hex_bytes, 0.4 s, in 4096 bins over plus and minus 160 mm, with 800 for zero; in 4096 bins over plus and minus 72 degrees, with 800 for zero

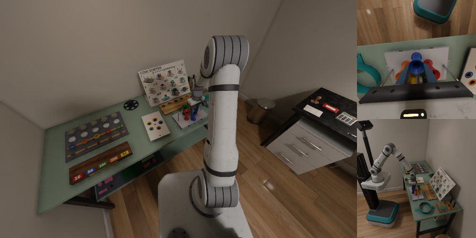R 116 628 596, 0 100 0, -85 0 -52, 38. Base. Camera 748, 0 77 64, 100 0 0

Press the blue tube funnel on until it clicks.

7FB7FE734800800800A8E800800800
